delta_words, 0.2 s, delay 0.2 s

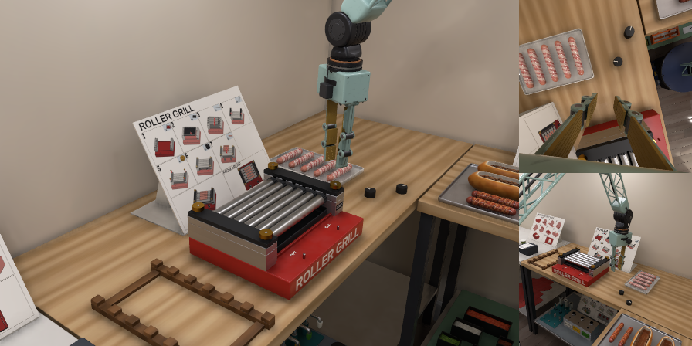R 216 551 1307, -1 100 0, 47 0 -88, 43. Base. Camera 688, 1 42 91, 100 -1 0

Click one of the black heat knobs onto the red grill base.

R right 93 down 41 away 24 cw 3 tipright 1
